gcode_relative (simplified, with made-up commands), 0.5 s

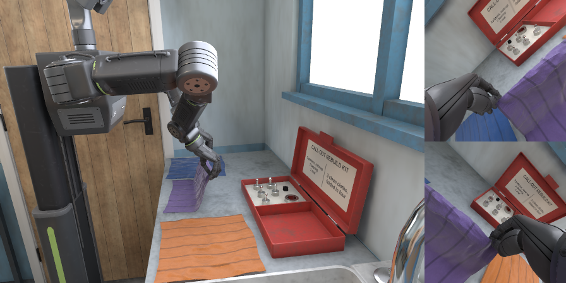R 403 -31 128, -9 0 -100, 100 0 -9, 0, tips 12 45 100, 21 47 106, 3 50 105, -10 42 102, -23 43 92. L 402 187 130, -9 0 -100, -100 0 9, 0, tips 13 -50 98, 19 -50 107, 2 -41 104, -11 -38 102, -23 -40 92. Base. Camera 348 -926 514, 8 96 -28, 99 -9 -5

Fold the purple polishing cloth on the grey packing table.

T1 G91 G1 X54.7 Y0.1 Z-25.7 A0.1 B-2.8 C0.0 S0.0
T2 G91 G1 X55.2 Y0.0 Z-27.2 A-0.2 B-3.0 C0.2 S0.0
